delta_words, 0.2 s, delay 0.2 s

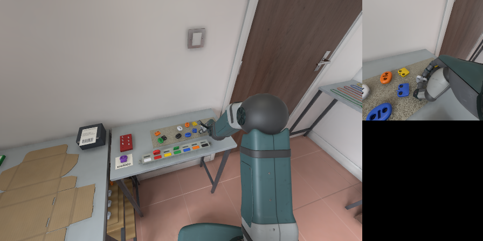R 129 671 624, -47 81 34, 58 -1 82, 10, tips 18 29 107, 18 64 108, 7 44 74. Base. Head 7 44. Camera 683, 0 69 72, 100 0 0

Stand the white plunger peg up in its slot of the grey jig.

R away 1 tipaway 4 cw 4 tipleft 5 close 3t500501499i500496499m499500500
